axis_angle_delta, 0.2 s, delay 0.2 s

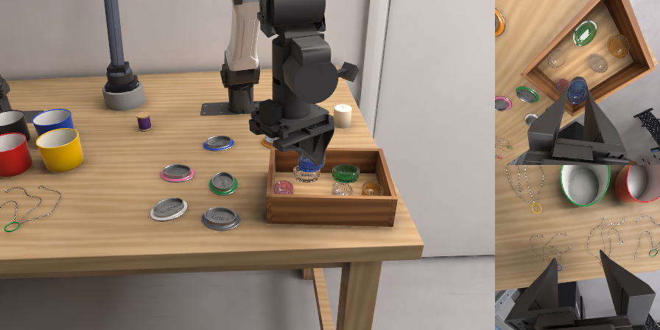R 398 -298 116, -7 0 -100, -3 100 0, 75. L 438 423 93, 1 -1 -100, 83 55 0, 33. Camera 1054 337 475, -84 -3 -54, 0 100 -5

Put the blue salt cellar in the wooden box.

left position: 0.0 0.2 -1.1; rotation: -0.02 0.11 0.99 0.3; gripper: 2.9
